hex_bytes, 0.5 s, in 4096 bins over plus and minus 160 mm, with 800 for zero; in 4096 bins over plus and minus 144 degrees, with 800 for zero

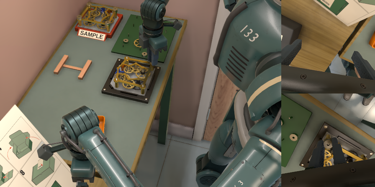R 55 875 972, 3 100 0, 47 -1 -88, 18. L -113 803 464, 0 100 0, 3 0 100, 110. Base. Camera 940, 1 73 68, 100 -1 0

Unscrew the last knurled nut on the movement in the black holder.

8027FB8007FD7FE7F8B43800800800800800800000800800800
